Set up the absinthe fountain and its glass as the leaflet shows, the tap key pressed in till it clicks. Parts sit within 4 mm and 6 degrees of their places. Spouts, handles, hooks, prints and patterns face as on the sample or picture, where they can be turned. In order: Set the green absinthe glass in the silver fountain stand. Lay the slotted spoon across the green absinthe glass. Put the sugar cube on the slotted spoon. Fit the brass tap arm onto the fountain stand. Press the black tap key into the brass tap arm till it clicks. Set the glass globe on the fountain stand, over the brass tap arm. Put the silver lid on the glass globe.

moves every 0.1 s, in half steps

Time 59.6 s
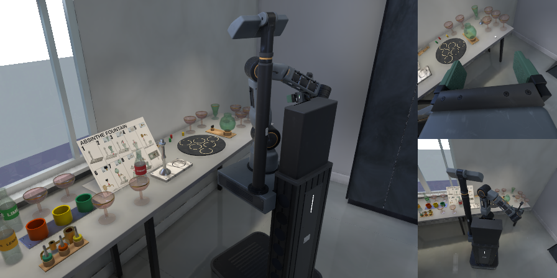C524 R611605616471533590594496533094e549556556

hold
B500500498
B500500491
B500500481
B500500471
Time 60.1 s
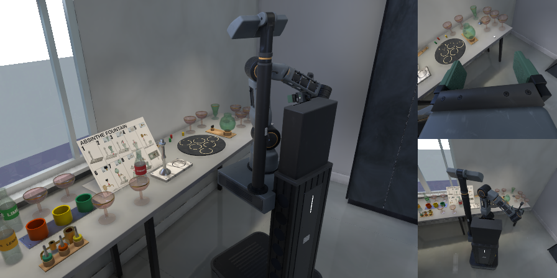C524 R613605615473533590595496530094e549556557

B500500463
B500500454
B500500446
R501500498 B500500439
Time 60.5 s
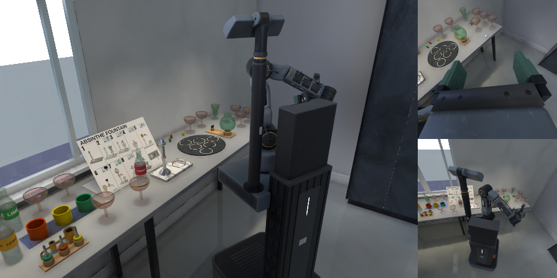C524 R621605609484533593598496518094e550556559

B500500434
B500500429
R502500501 B500500424
B500500419
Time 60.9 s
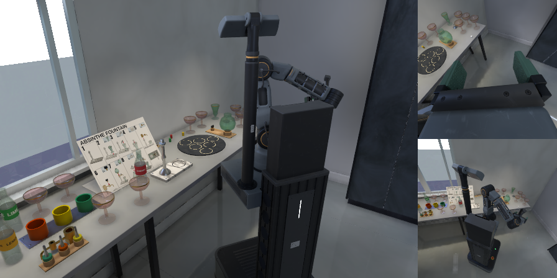C524 R633605597503533594600496498094e553556563

B500500416
B500500415
B500500414
B500500414
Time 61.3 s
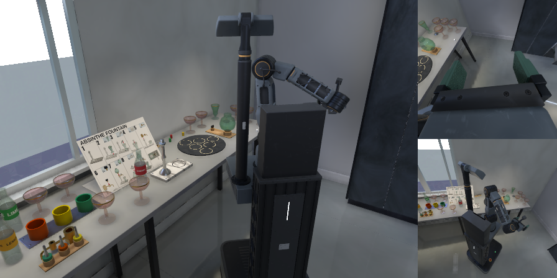C524 R643605581526533591596496474094e558556567

B500500415
B500500419
B500500423
B500500427
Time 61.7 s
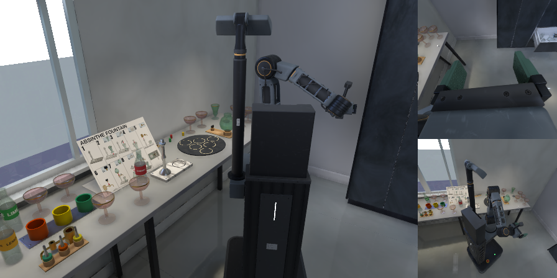C524 R649605563547533582587496452094e563556569

B500500432
B500500439
B500500446
B500500454
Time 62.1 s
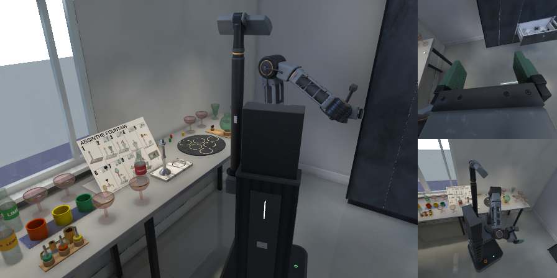C524 R651605548561533572577496437094e567556570

B500500462
R499500503 B500500471
B500500480
B500500489
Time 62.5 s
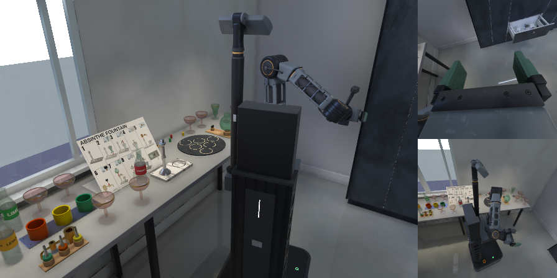C524 R651605541567533566571496430094e569556571

B502500498
B509500507
B518500516
B528501525
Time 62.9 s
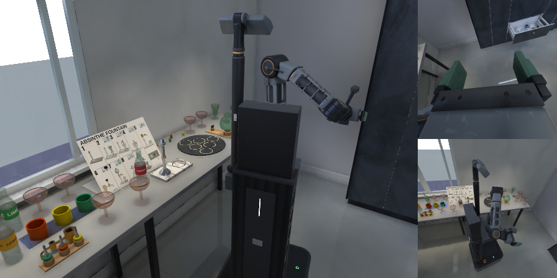C524 R652605545567533567572496431094e570556574

R502500503 B538501532
B547502538
B554502543
B560503549
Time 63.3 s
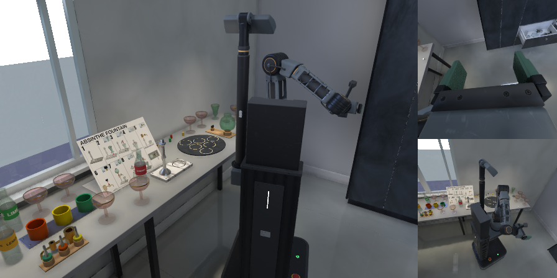C524 R659605571559533574579496439094e575556591

B564503552
B568504556
R499500503 B571504557
B572504557
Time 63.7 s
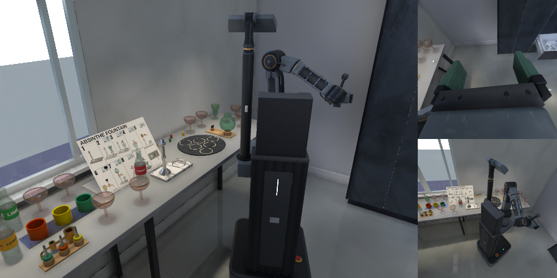C524 R664605611546533582588496452094e577556617

B572504556
B569504555
B566503552
B561503548
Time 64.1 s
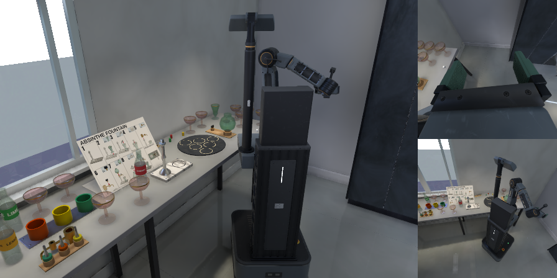C524 R662605653532533589594496467094e576556645

B555503544
B547502538
B539502530
B530501523
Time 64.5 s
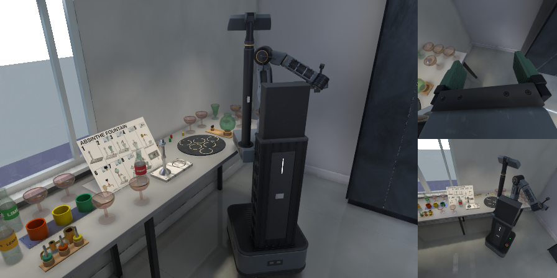C524 R657605682522533592598496478094e572556664

B521501516
R502500496 B511501507
hold
hold
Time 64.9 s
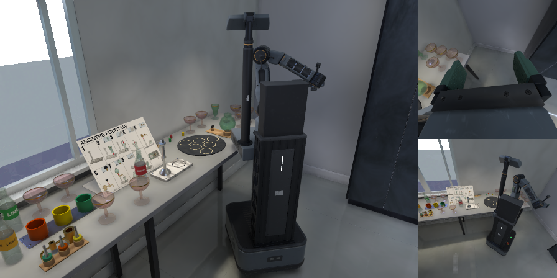C524 R655605690519533592598496481094e571556669

hold
hold
B500500500 E503500
E518500
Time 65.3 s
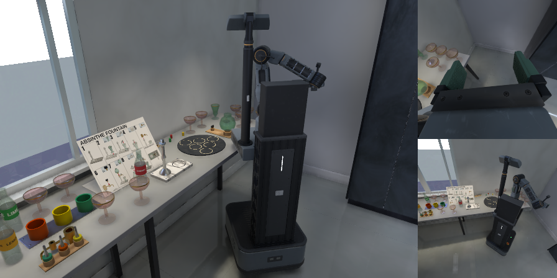C524 R655605689519533592598496481094e571556669

E546500
E581500
E613500
E636500
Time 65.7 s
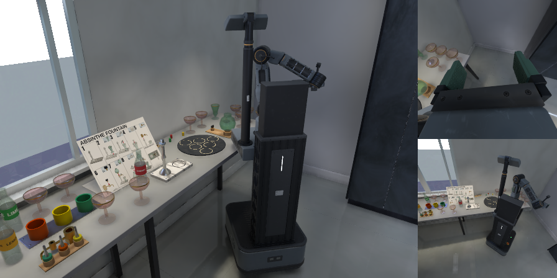C524 R655605689519533592598496481094e571556669

E647500
E645500
E630500
E603500
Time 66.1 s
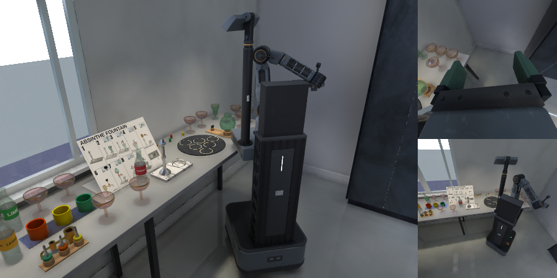C524 R655605689519533592598496481094e571556669

E568500
hold
hold
hold
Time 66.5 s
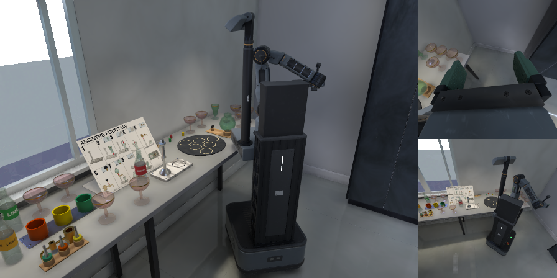C524 R655605689519533592598496481094e571556669

hold
hold
hold
R503506525498498501496
R507512555496494502500
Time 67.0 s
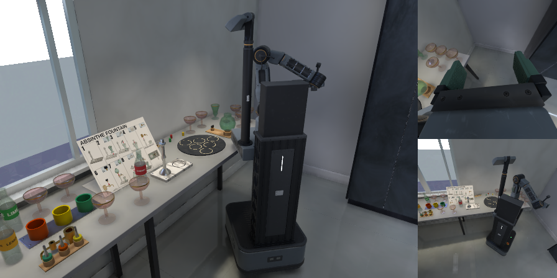C524 R656606691519533592598496482094e571556668

R507520586494490501500
R501526606494488501500
R486532616492484502500
R471538617490482503500
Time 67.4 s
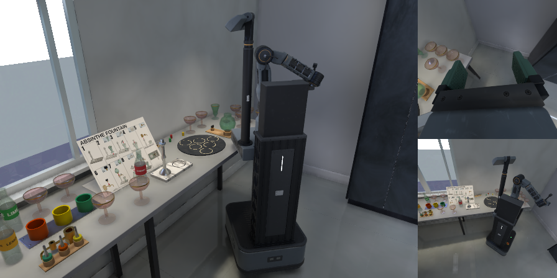C524 R656611712510538592599496491090e573556664

R451540609490482503500
R431540601489482501500
R413540587489482501500
R404540576489482501500
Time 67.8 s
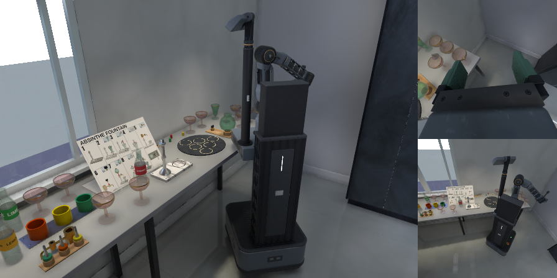C524 R643619733498545589600496504090e574555661

R398540568491480500500
R393538564491480500500
R390538561489482501500
R390540561488482499500
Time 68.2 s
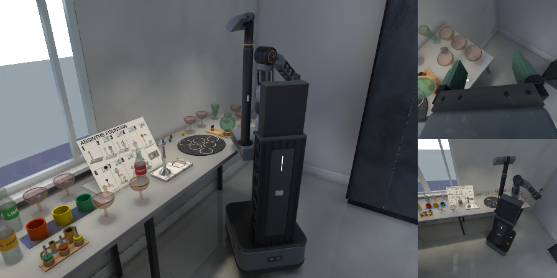C524 R621627747486552584598497518090e575556657

R391540560488480499500
R391540560490480498500
R392538562490480498500
R391538560490480498500
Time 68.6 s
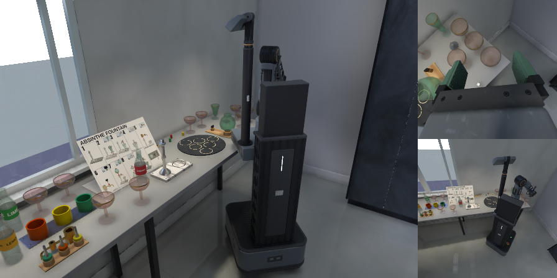C524 R599635760476558578595497531090e581555660

R392538562490480498500
R392538562490482498500
R392538562489482496500
R391538560489480496500
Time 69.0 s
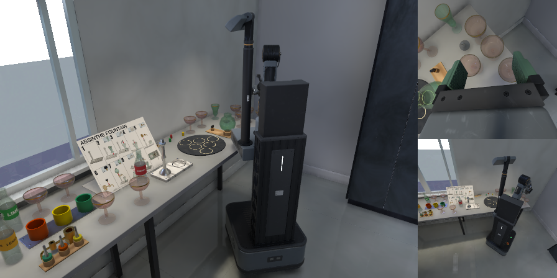C524 R577643773468565569590498543090e585555674

R391538560489480496500
R392538562492480497500
R394538561492480497500
R394538561491480495500
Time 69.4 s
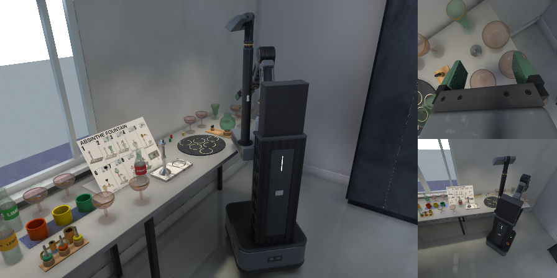C524 R555652786461570560583499556090e580560692

R392538562490482494500
R392538562490482494500
R394538561491480495500
R396538560493480495500
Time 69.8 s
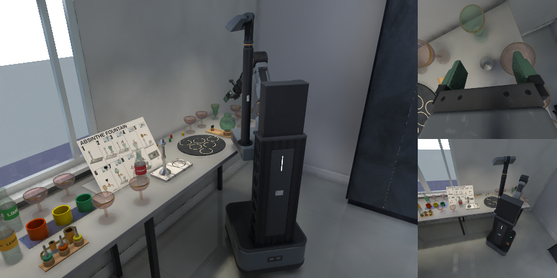C524 R533660799457576549575500567090e571570709

R405534556493484495500
R416530548495486494500
R437522535496488495500
R459514525496492497500
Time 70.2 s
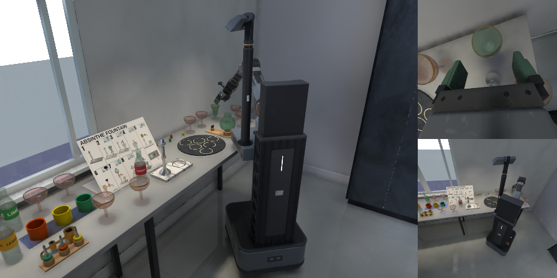C524 R515666809455579541567500574090e563582720

R480506514
hold
hold
hold
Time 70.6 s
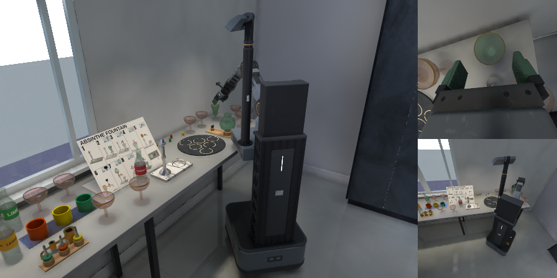C524 R513667811455580540566500575090e561584722

R493514508
R486532518
R483542524
R483542524
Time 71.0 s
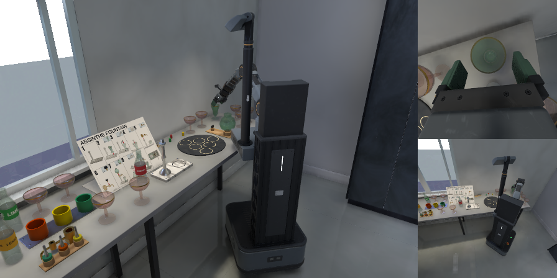C524 R510673814455580540566500575090e559589725

R481536520
R482532518
R485524514
R489520510
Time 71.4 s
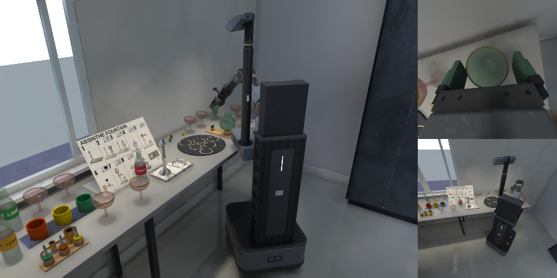C524 R506680818455580540566500575090e557597729

R492516506
R494512505
hold
hold
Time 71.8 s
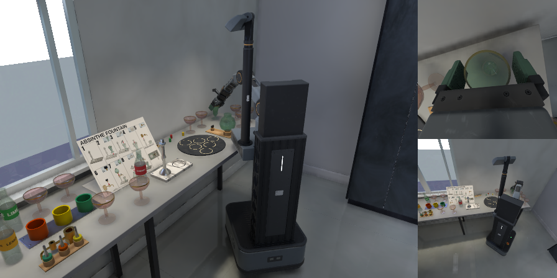C524 R505682818455580540566500575090e556600730

R500498500
R500500500500500500497
hold
R500500500
R500500500500500500497
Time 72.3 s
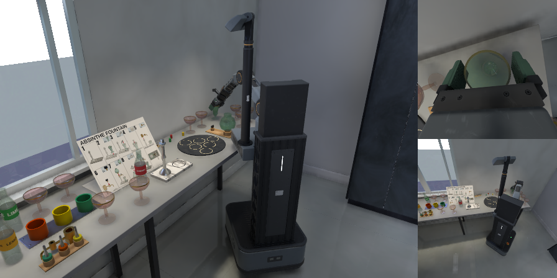C524 R505682818455580540566500575087e556600730

hold
R500500500500500500497
hold
R500500500500500500497
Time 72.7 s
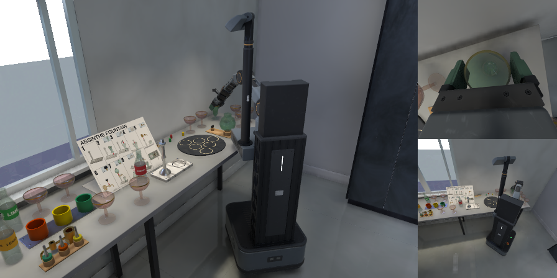C524 R505682818455580540566500575081e556600730

hold
R500500500500500500497
hold
R500498500500500500497
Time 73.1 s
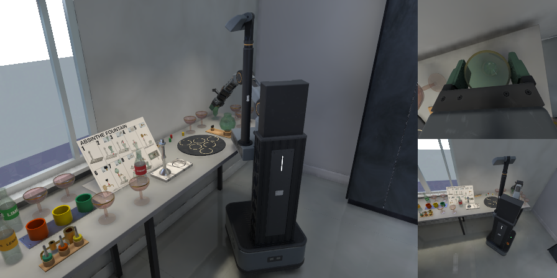C524 R505682818455580540566500575075e556600730

hold
R500500500500500500497
hold
hold
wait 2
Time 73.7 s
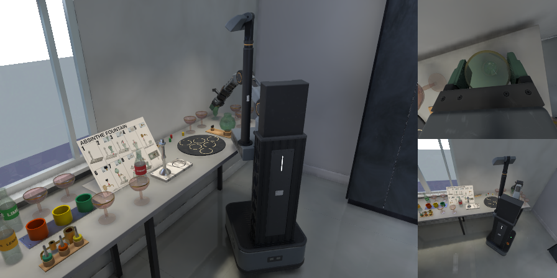C524 R505682818455580540566500575071e556600730

R505480496
R509458487500498500500
R510434466502494499500
R507430441500490500500
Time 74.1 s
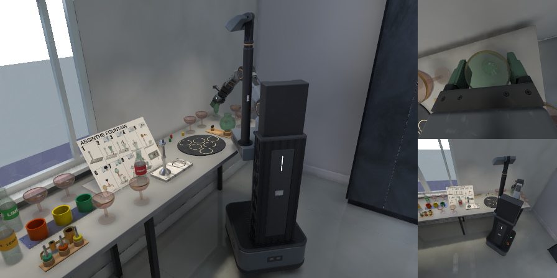C524 R507673814454580539564499577071e558593727

R498432414500484500500
R491440391500478500500
R488444381500476500500
R489444378500474500500
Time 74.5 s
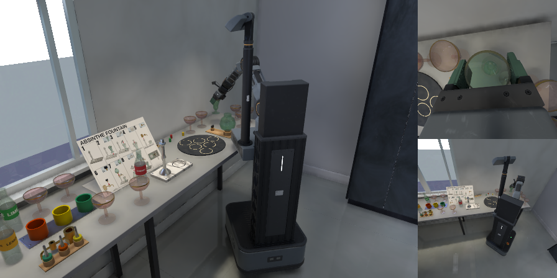C524 R505660792449580532552499585071e561576713

R488444376500474500500
R486446376498474501500
R483452375498472501500
R482458373500472500500
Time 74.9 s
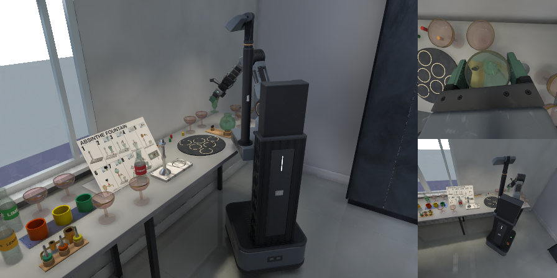C524 R502650766443580521535500594071e565564696

R480466372500472500500
R474472370500470500500
R470482370497468499500
R467490369497468499500
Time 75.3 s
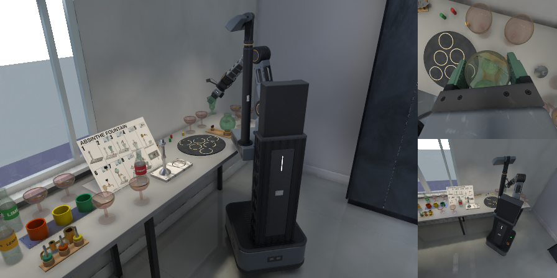C524 R496645740441580509515500599071e571558681

R463500371500468500500
R461508370500466500500
R458516374498466501500
R456524374498468501500
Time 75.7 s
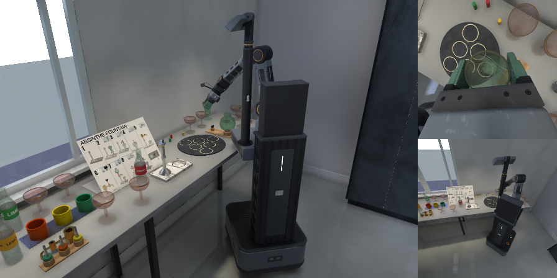C524 R488647713440580495492500600071e572556674

R454526375498468501500
R454528375500466500500
R454528375500466500500
R455530377498468501500
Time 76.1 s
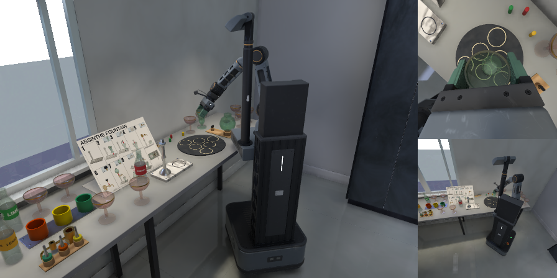C524 R478653688443580482469499595071e567557672

R455528377498468501500
R455528377500466500500
R454528375500466500500
R455528377498468501500
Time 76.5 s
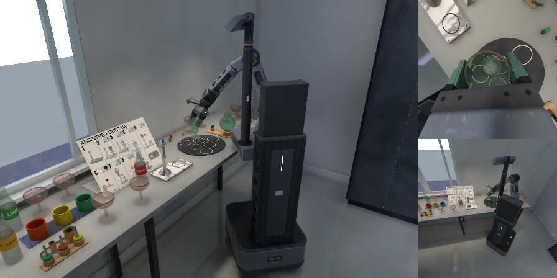C524 R469659662449580469448499585071e557560669

R454528375498468501500
R455528377500468500500
R455528377500466500500
R456526379498468501500
